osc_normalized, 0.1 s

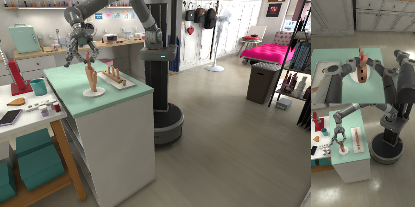R 726 -231 1019, 57 43 -70, 65 -76 6, 12, tips 0 -19 175, 30 95 176, 0 16 178, -30 103 174. Camera 1549 259 1238, -87 -15 -48, -16 99 -2

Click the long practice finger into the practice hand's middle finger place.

[0.000, 0.000, 0.000, 0.000, 0.000, 0.000, 0.79, 0.000, -0.013, -0.002, 0.000, 0.000, 0.000, 0.000, 0.012, -0.001, 0.000, 0.000, 0.000]
